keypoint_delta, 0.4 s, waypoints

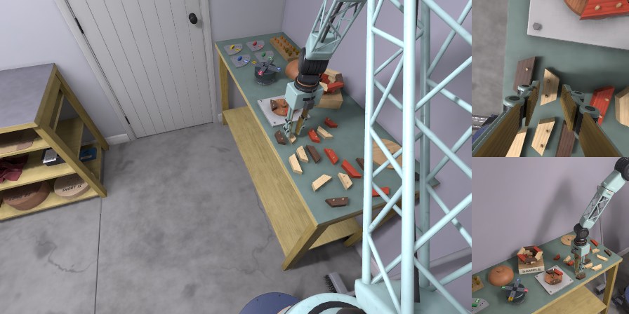R 267 738 741, 0 100 0, 95 0 31, 40. Base. Camera 795, 0 78 62, 100 0 0

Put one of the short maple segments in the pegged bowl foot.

R500525500 B500500500
